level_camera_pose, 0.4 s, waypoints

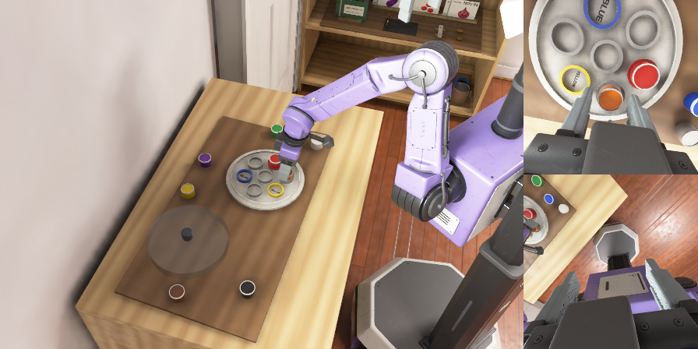R 378 646 1096, 0 100 0, 80 0 60, 94. L 70 1037 932, -14 99 4, 29 0 96, 50. Base. Camera 1096, 0 75 66, 100 0 0
R595662524500600500580500560094 L517759483486599504529500596050 B500500500

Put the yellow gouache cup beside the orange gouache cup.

R595661524 L480753476494600502529500596050
